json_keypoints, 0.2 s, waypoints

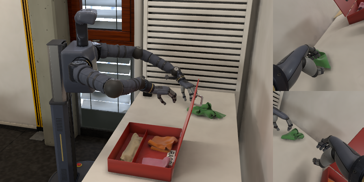R 580 -139 978, 43 14 -89, 90 6 44, 40, tips 15 19 124, 21 74 125, 4 74 125, -13 75 122, -28 77 109. L 724 115 884, 18 -30 -94, -57 74 -35, 43, tips 15 -18 124, 21 -76 125, 4 -76 125, -12 -77 122, -28 -79 109. Base. Camera 482 -1881 1747, -5 92 -38, 100 6 0
{"right": {"points": [528.2, -156.4, 1085.5, 552.7, -140.8, 965.2, 606.4, -137.4, 991.5], "thumb": [14.8, 19.2, 124.2], "index": [21.0, 74.0, 125.2], "middle": [4.0, 74.2, 125.2], "ring": [-12.8, 74.8, 121.9], "little": [-27.9, 76.7, 109.4]}, "left": {"points": [701.8, 151.3, 996.3, 706.0, 138.8, 872.9, 741.9, 91.9, 895.0], "thumb": [15.4, -17.9, 123.8], "index": [21.0, -76.2, 125.1], "middle": [3.9, -75.7, 124.8], "ring": [-12.3, -77.2, 121.5], "little": [-27.7, -78.8, 109.0]}, "base": [0.0, 0.0, 0.000]}

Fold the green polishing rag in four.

{"right": {"points": [528.3, -155.6, 1085.8, 552.9, -141.0, 965.5, 606.5, -138.2, 991.6], "thumb": [14.9, 19.1, 124.2], "little": [-27.8, 76.8, 109.4]}, "left": {"points": [715.0, 138.6, 968.1, 719.1, 129.4, 844.4, 752.9, 80.2, 865.4], "thumb": [14.8, -17.3, 124.2], "middle": [3.9, -75.0, 124.8], "ring": [-12.3, -77.0, 121.5]}}
